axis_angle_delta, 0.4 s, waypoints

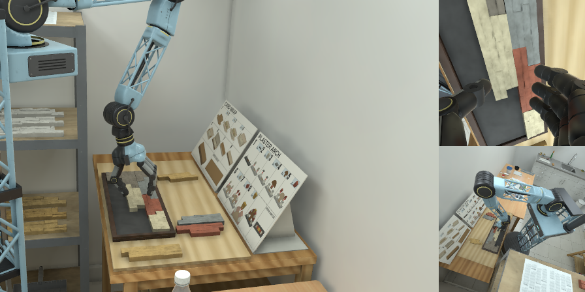R 412 -102 90, 21 -12 -97, 71 -66 24, 66, tips 0 -46 176, 30 43 178, 0 43 178, -30 43 178. Camera -619 -1417 870, 69 63 -34, 69 -72 8

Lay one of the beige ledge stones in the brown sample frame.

position: -5.6 -10.1 0.9; rotation: 0.14 -0.20 -0.97 28.7; gripper: 6.6; thumb: 0.0 -0.1 0.0; index: 0.0 0.0 0.0; middle: 0.0 0.0 0.0; ring: 0.0 0.0 0.0
